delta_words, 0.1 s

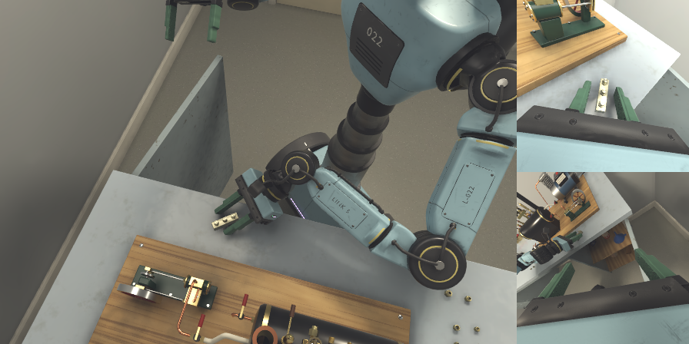R -142 558 638, -13 61 -78, -86 33 39, 110. L -59 745 274, -75 56 -35, -42 1 91, 42. Camera 1666, 2 88 47, 100 -2 0

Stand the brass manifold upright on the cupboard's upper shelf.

L down 2 tipaway 0
